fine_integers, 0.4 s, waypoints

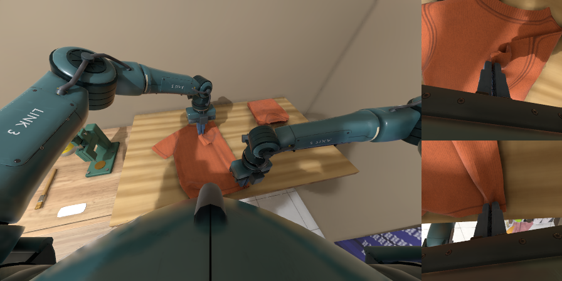R 319 -111 817, -2 6 -100, 32 -94 -6, 3. L 556 44 830, -1 6 -100, 33 -94 -6, 3. Base. Head 0 49. Camera 108 0 1276, 66 0 -75, 0 -100 0
31881,-11145,81747,-30387,-5039,171,305,55596,4405,82987,-30398,-5120,31,344,0,0,0,-15,8505

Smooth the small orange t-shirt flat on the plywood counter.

31881,-11145,81347,-30380,-5057,154,3,55397,4805,81787,-30062,-5058,159,600,44,-51,2,-80,8522
